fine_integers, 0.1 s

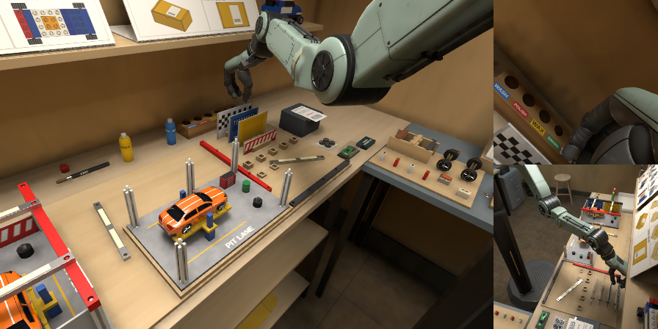R 302 -723 957, -16 -21 -97, 70 -71 4, 20, tips 19 37 148, 31 75 150, 8 76 150, -13 48 80. Base. Camera 326 148 1292, -6 -82 -57, -100 2 8
30172,-72292,95707,27677,11341,-3413,1974,1934,3671,14848,3064,7544,14972,799,7565,14978,-1330,4842,7999,0,0,0

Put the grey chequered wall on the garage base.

31362,-73302,94284,27625,11245,-3370,2040,1909,3616,14856,3120,7598,14952,798,7596,14988,-1328,4843,8022,-1,4,4
